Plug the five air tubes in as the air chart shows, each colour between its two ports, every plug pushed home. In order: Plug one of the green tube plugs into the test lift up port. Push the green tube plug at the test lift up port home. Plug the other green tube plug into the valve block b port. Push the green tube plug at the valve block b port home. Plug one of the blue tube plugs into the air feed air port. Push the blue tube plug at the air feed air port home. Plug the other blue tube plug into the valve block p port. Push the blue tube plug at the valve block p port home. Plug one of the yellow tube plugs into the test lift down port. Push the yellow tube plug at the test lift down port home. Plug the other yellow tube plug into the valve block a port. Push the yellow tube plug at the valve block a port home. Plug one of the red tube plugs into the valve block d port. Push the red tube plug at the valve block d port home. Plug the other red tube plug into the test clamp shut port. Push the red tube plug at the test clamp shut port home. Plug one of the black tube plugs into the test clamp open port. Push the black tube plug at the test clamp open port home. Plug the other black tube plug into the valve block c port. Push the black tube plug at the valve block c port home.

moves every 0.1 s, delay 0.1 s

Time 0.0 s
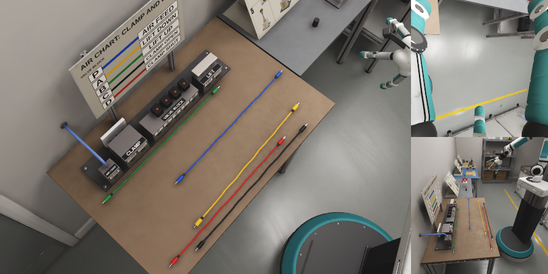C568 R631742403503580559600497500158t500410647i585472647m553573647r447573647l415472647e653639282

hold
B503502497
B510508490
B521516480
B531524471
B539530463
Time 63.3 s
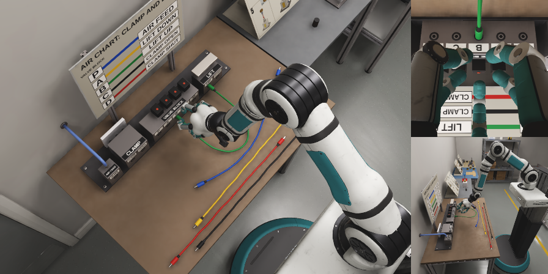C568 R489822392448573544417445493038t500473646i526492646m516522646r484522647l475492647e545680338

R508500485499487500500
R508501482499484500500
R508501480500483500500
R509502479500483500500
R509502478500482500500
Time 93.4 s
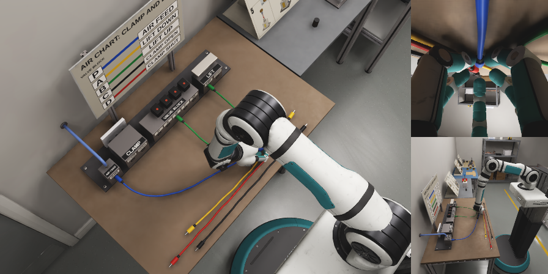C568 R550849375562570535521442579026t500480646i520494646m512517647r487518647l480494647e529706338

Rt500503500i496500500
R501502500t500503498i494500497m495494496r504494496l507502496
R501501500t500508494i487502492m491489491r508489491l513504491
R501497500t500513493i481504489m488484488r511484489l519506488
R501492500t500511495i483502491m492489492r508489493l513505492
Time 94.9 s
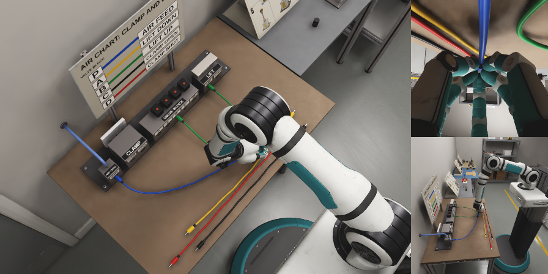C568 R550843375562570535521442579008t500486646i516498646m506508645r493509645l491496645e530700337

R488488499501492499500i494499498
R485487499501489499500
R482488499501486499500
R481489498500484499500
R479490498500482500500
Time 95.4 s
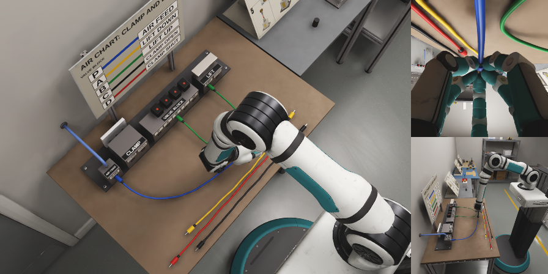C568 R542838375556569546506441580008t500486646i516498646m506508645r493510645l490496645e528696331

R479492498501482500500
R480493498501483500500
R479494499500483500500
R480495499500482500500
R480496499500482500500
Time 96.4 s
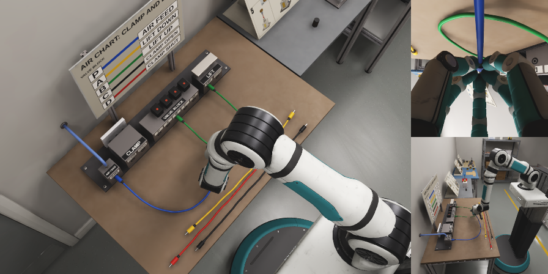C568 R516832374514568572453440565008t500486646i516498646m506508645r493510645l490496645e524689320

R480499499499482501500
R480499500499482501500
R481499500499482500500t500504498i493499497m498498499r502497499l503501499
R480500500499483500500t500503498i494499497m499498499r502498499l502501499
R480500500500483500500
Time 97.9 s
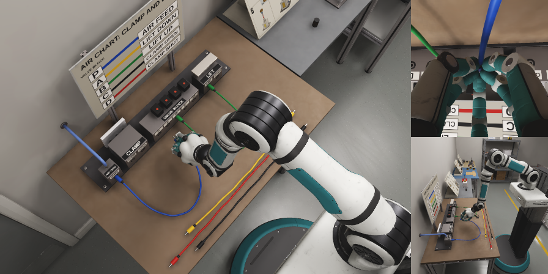C568 R479836376452572550417444500006t500487646i515499646m505507644r494509645l492497644e529692330

R487506506498490499500
R491505506498493499500
R496503504t500506497i489500495m496495497r504495497l505503497
Rt500505498i491499496m497497498r503496498l504502498
hold
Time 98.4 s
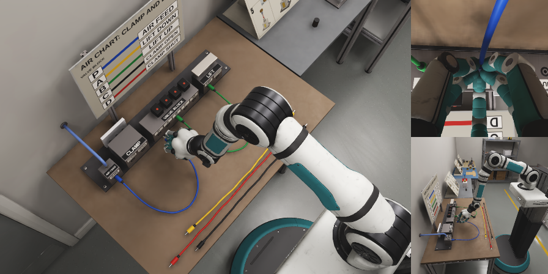C568 R472840378447575539416446489005t500487646i515499646m505507644r494508644l492497644e530696334

R501498500t500504498i492499497m498498499r502497498l502501499
R501499500500499500500t500503498i494499497m499499499r502498498l502501499
R501499500r502498499l501501499
Ri494498497m499499499
Rl502501499
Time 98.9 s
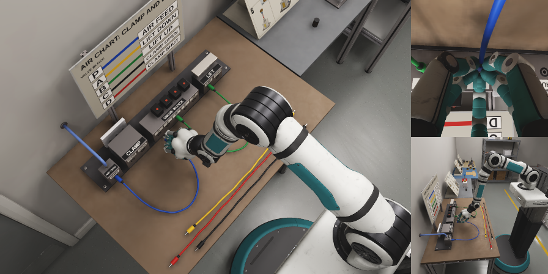C568 R472840378446575539416446488007t500487646i515498646m506507645r493509645l491497645e531696334

R500499502i493499497m498498499
R497498505t500504498
R496498506
R496498505
R497499504
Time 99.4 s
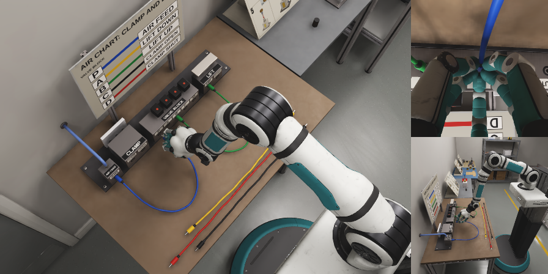C568 R471839380446575539416446488007t500487646i515498646m506507645r493510646l491497645e531696335

R498499503
R499499502
R499499502
R498499502
R498499501
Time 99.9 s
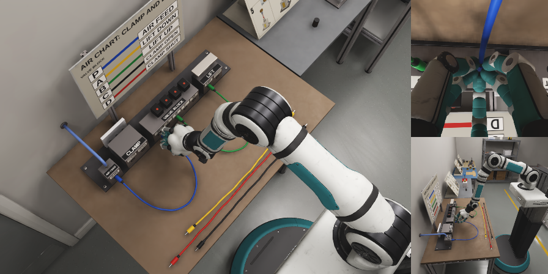C568 R469839382446575539416446488007t500487646i515498646m506507645r493510646l491497645e530697335

R497499501
R497499502t500505498i492500497m498497498r503496498l504502498
R497499502t500506497i491500496m497496497r504495497l505502497
hold
hold
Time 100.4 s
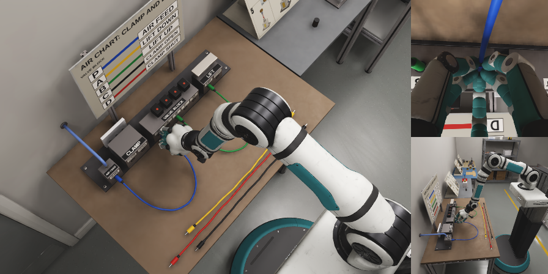C568 R468839382447575539416447488007t500487646i515498646m506507645r493509645l492496645e530697335

hold
hold
R499499502
R497499503
R497498504
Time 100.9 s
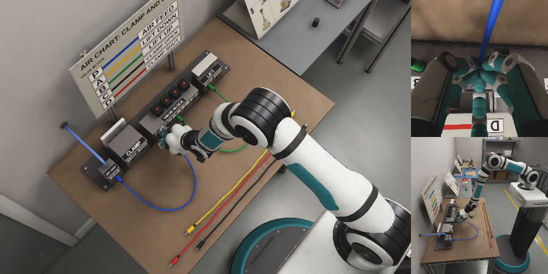C568 R468840382447575539416447488006t500487646i515498646m506507645r493509645l492496645e530698335

R497497503m497497498r503496497l504502498
R498497502t500502498i495499497m500501499r501499498l500501499
R499498501t500496500i501497499m504507501r497505500l492498501
R500499500t500492500i506496500m507511502r494509501l488497502
Rt500492500i506496500m507510502l488497502
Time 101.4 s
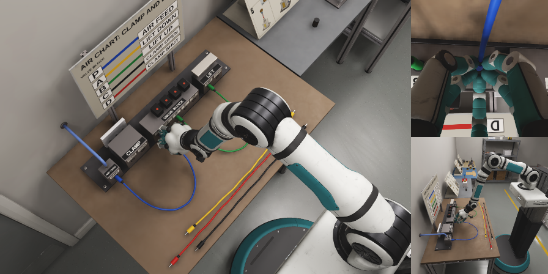C568 R467839383446575539416446488016t500483646i517496646m508512645r491512645l486495645e530698335

R501501498t500493500i506496500
R502503497t500500501i500499501m501501501r499501501l499500501
R502503497t500502500
R502502498t500503500
hold
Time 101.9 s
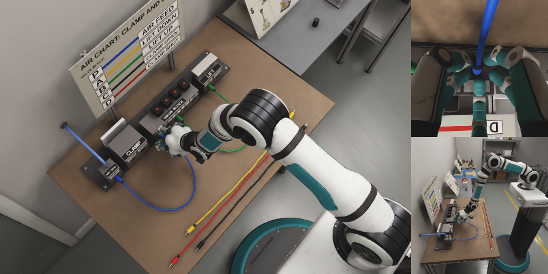C568 R467841382446575539416446488026t500479647i520493647m512517647r488517647l480494647e529699335

hold
Rt500501500i498501500m499498500r501498500l503501500
Rt500505500i494502500m497496500r503496500l506502500
Rm497496500r503496500
Rt500505500i494502499m496495500r503496500
Rt500503499i495502497m497496498r503496498l505502497
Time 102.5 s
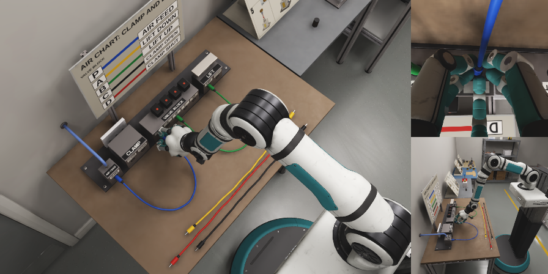C568 R467841381446575539416446488017t500483647i516495648m510513647r490513647l486495647e529699335

Rt500508496i487504493m493490494r507491494l513504493
Rt500513492i481506488m490486489r511485489l519506488
Rt500510495i485504492m493491494r508489493l514504493
Rt500510495i484504491m493491494r508489493l514504492
R500500501t500511495i482504490m493490493r509488492l515505491
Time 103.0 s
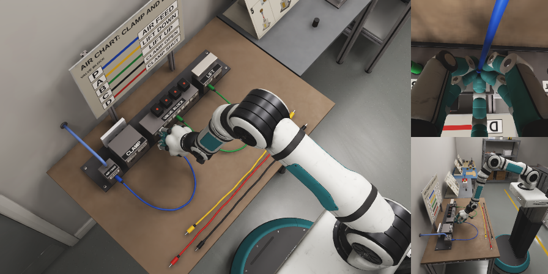C568 R467841382446574539417446488009t500486646i514498647m506508645r493510645l490497646e529699335

R499500502t500512493i481504488m492489491r510486490l517505489
R497499504m491489491
R495499505
R493499506i481503489
R493499507
R493499507t500512494i483503491m493492494r507490493l513507492
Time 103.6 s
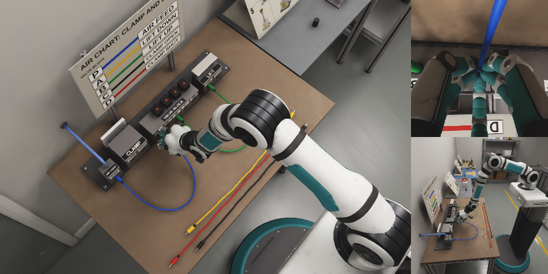C568 R467840382447575539416447488007t500485646i513498646m506506644r494508645l491495645e529699335

R494499506t500509495i487502493m495495496r505494495l510506494
R495499505t500506497i491500496m497499499r502497498l505504497
R495500505
hold
hold
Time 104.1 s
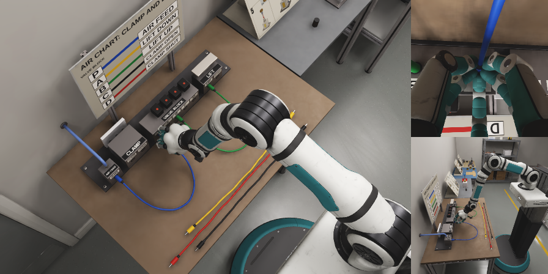C568 R466841383447575539416447488007t500484647i514498647m506506644r494508644l491495646e529699335

R497499503i489501495m496498498r503496498l507505496
R499499501t500508496i488502494m496497497r504495497l508505495
R501500500t500509495i487502493m495496496r505494496l509505494
R502500499i486502493
Rt500507497i490501495m497498498r503496497l506504496
R501499499t500503499i496498498m501503501r500501500l499501499
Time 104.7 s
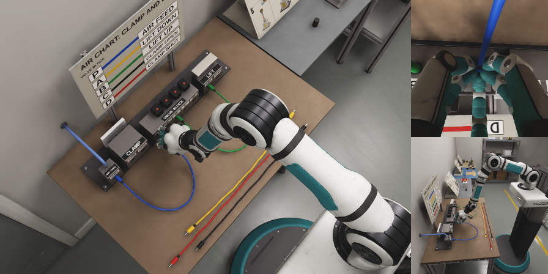C568 R466841383446575539417446488007t500485647i514498647m506506644r494508645l491495645e529699335

R501499499t500497500i503496500m505509503r496506502l492499501
Rt500496500i504495500m505509503r496507502l491499501
R502499499i504495500m504507502l491498502
Rt500498500i503496500r497504501l496499501
Ri501499500
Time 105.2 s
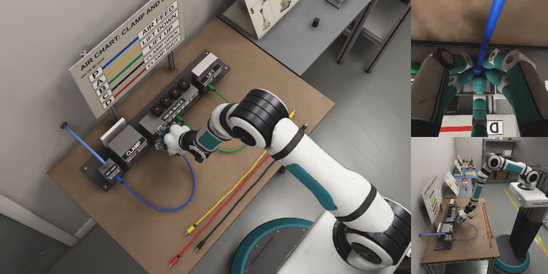C568 R466841382446575539416446488020t500481647i517494647m511514647r490514646l483495646e529699335

Ri501500500m501501500r497503500l499500500
R502498499t500497500i503500500m502503500r495506500l497499500
R503496498t500499500i501500500m501501500r496504501l499500500
R505494497t500496500i504499500m503504500r496505501l496499500
R506490496t500494500i506499500m503505500r497504500l494498500
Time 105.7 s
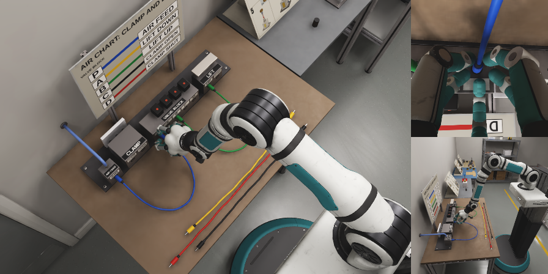C568 R467839382446575539417446488029t500478647i520493647m513517647r486519647l480494647e530697334

R508483494m503505500r498503500
R510475492i504499500m502503500
R513465490
R513459489
R509472493
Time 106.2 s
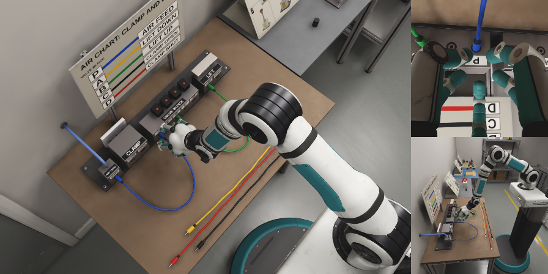C568 R472827378446575539417446488038t500473647i526492647m516522647r484522647l474492647e533687331

R504490498
hold
hold
hold
hold
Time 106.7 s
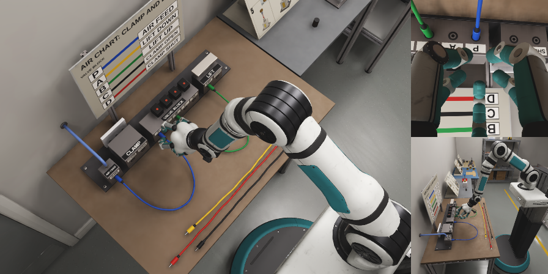C568 R473822376446575539416446488038t500473647i526492647m516522647r484522647l474492647e536680329

R508499502500504500500
R514499504500507500500
R521499505500510500500
R527500506500513500500
R531500508500515500500
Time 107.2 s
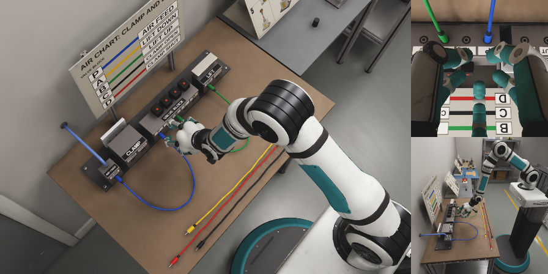C568 R480822378451575545416446498038t500473647i526492647m516522647r484522647l474492647e537679329

R534500509500517500500
R537500509500517500500
R537500510501517500500
R538501509501518500500
R538502509501518500500
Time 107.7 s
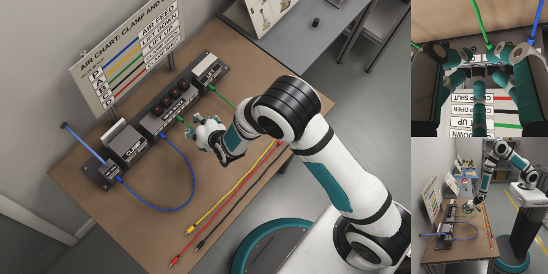C568 R499822384467575558419446524038t500473647i526492647m516522647r484522647l474492647e539677330

R538502510501517500500
R538502510501517500500
R538502509501517500500
R539502509501518500500
R539503509501518500500
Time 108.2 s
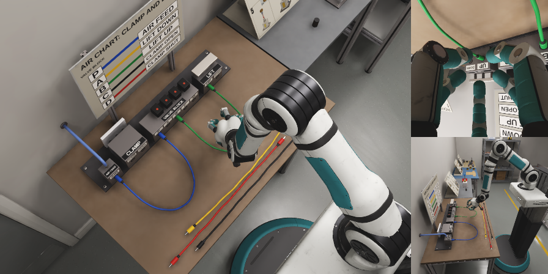C568 R520824389487574566431445548038t500473647i526492647m516522647r484522647l474492647e542678333

R539504510501517500500
R539504510502517500500
R540504510502517500500
R540505509501517500500
R540506510501518499500
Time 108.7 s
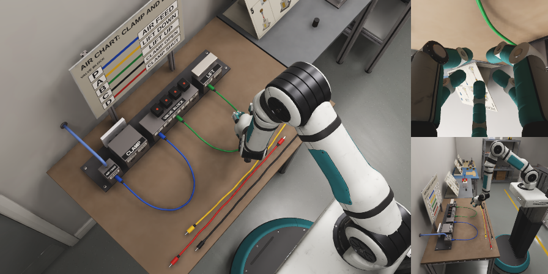C568 R544827395511572568452444568038t500473647i526492647m516522647r484522647l474492647e547681340

R540507510501518499500
R540508510502517499500
R541510510502517499500
R541512510501517500500
R536513508501515500500
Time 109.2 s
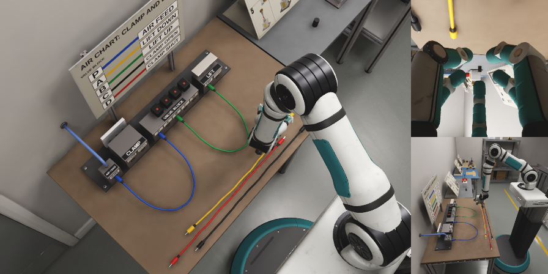C568 R564832400532571563473442577038t500473647i526492647m516522647r484522647l474492647e551686347

R529513506501511499500
R521511505501508499500
R514508503500505500500
R507504501500503500500
hold
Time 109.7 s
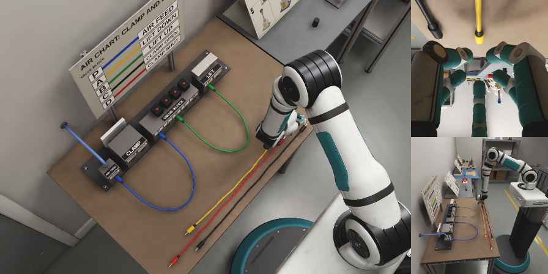C568 R577838403542570558487442580038t500473647i526492647m516522647r484522647l474492647e557693354

hold
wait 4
R500500499
hold
hold
hold
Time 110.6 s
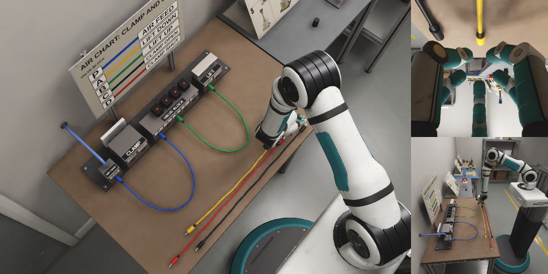C568 R577838403543570558487442580038t500473647i526492647m516522647r484522647l474492647e556693354

R502505502500499500500
R503511504
R504516505500498500500
R504517504
R503514503
R502509501t500503500i498500500m499499500r501498500l502501500
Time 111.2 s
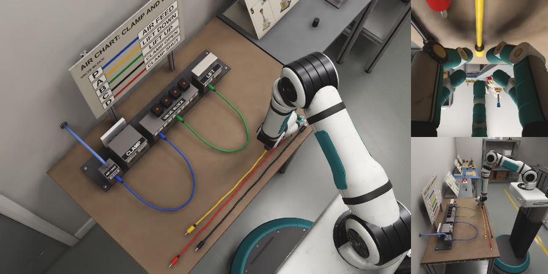C568 R578844405542570558485442580038t500473647i526492647m516522647r484522647l474492647e557700358

R501505500t500503499i497501499m499498499r502498499l503501499
R501503500t500507497i492503496m495493496r506493496l509503496
R502503501t500503500i498501500m499498500r502498500l503501500
R503502503t500503501i497501501m499498501r502498501l503501501
R502502502t500502501m500500502r500499502l501500502
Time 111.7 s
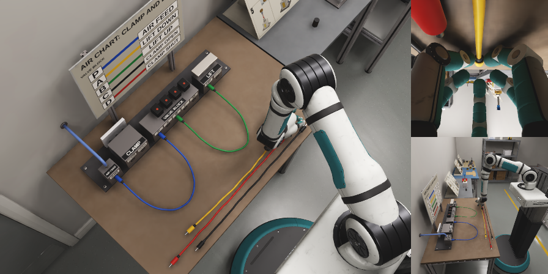C568 R578848406542570558485442580027t500478645i521494644m513518644r488517645l480494645e557703359

R501503500t500504501i497501501m498498501r502497501l504501501
Rt500504500i496501500m497497500r503496500l505501500
R501502500t500503501i497500501m497496500r503496500l505502500
Rt500499501i499499501m497496500r503496500
Rt500501499i498499499m498497498r502497498l504501498
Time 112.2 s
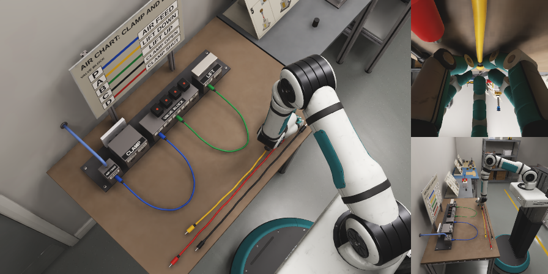C568 R579849406542570559485442580020t500484646i517496646m511516647r489515647l483495647e558704359

R501497500t500507496i489501494m494491494r507490493l512504493
R501492500t500513493i482504489m490485489r511485488l518506488
R501485499m491488492r509487491l515505491
R501482499t500506498i490500496m497496498r503495498l505502498
R501488499t500503499i492499497m499499500r501498499l502502499
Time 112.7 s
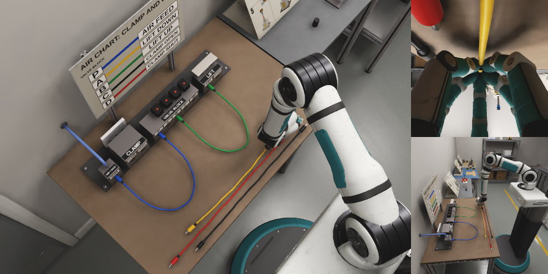C568 R579845407542570558485442580005t500488644i514499644m506508642r495507643l492497643e559699358

Rm498499499
Ri492499497
Rt500503498i493499497m499499499r501498499l502501499
R500499500500499500500t500503499i494498498m499500500r501498500l501501500
R496497502500496500500
